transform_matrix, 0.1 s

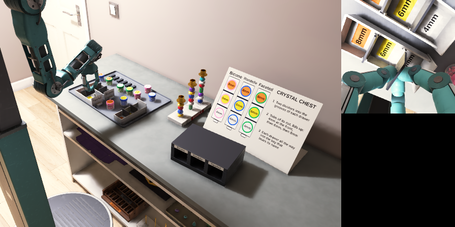R 352 117 931, 0 0 -100, -1 -100 0, 1, tips 0 -11 152, 7 4 151, -7 4 151. Base. Camera -388 -1073 1728, 62 54 -57, 68 -74 3
matrix: 1.000 -0.010 0.000 0.352 -0.010 -1.000 -0.001 0.117 0.000 0.001 -1.000 0.931; gripper: 0.001; thumb: 0.000 -0.011 0.152; index: 0.007 0.004 0.151; middle: -0.007 0.004 0.151
base: 0.000 0.000 0.000

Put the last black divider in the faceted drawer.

matrix: 1.000 -0.001 -0.002 0.352 -0.001 -0.999 0.046 0.116 -0.002 -0.046 -0.999 0.927; gripper: 0.000; thumb: 0.000 0.001 0.146; index: -0.004 -0.003 0.143; middle: 0.004 -0.002 0.144
base: 0.000 0.000 0.001
